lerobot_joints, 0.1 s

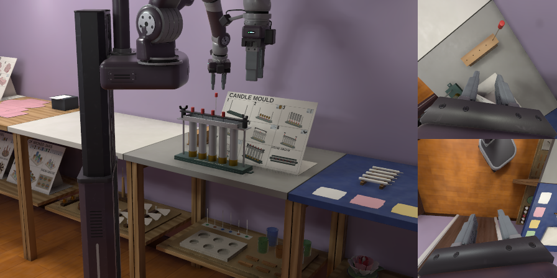R joints 40 23 -16 134 0 38 -15, 300 -387 469, 0 0 -100, 42 91 0, 47. L joints 54 55 7 91 -29 19 -115, 316 601 278, -2 24 -97, 100 5 0, 36. Torso joints 963. Base. Camera 66 -1661 649, 9 96 -26, 100 -9 1
{"right_j1.pos": 39.9, "right_j2.pos": 23.3, "right_j3.pos": -15.7, "right_j4.pos": 134.3, "right_j5.pos": 0.2, "right_j6.pos": 38.5, "right_j7.pos": -15.2, "right_grip.pos": 50, "left_j1.pos": 54.2, "left_j2.pos": 55.1, "left_j3.pos": 7.0, "left_j4.pos": 90.6, "left_j5.pos": -28.8, "left_j6.pos": 18.5, "left_j7.pos": -114.8, "left_grip.pos": 39, "t1.pos": 962.6, "forward.pos": 0.0, "left.pos": 0.0, "turn_left.pos": 0.0}

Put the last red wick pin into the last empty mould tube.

{"right_j1.pos": 39.9, "right_j2.pos": 23.3, "right_j3.pos": -15.7, "right_j4.pos": 134.3, "right_j5.pos": 0.0, "right_j6.pos": 38.4, "right_j7.pos": -15.1, "right_grip.pos": 50, "left_j1.pos": 58.8, "left_j2.pos": 64.8, "left_j3.pos": 0.0, "left_j4.pos": 78.5, "left_j5.pos": -16.3, "left_j6.pos": 24.7, "left_j7.pos": -138.3, "left_grip.pos": 39, "t1.pos": 962.5, "forward.pos": 0.0, "left.pos": 0.0, "turn_left.pos": 0.0}
